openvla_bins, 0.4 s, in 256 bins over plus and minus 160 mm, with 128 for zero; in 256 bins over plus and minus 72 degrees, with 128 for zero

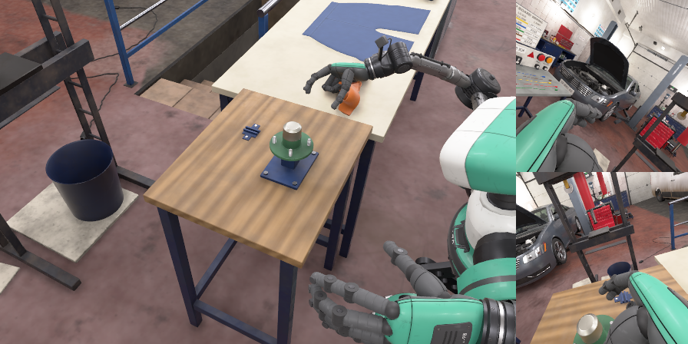R 172 -206 1149, -62 78 3, -67 -55 49, 81, tips 15 -1 124, 24 95 126, 6 94 126, -10 40 66, -21 39 60. L 119 112 505, -54 -39 75, 84 -26 47, 96, tips 15 12 123, 21 -106 124, 4 -106 125, -13 -107 122, -28 -104 102. Base. Camera 1763, -1 -70 -71

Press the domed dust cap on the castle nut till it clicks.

136 123 125 128 128 128 214 128 128 128 128 128 128 128 128 128 128 128 128 128 128 128 128 128 128 128 128 128 255 128 128 128 128 128 128 128 128 128 128 128 128 128 128 128 128 128 128
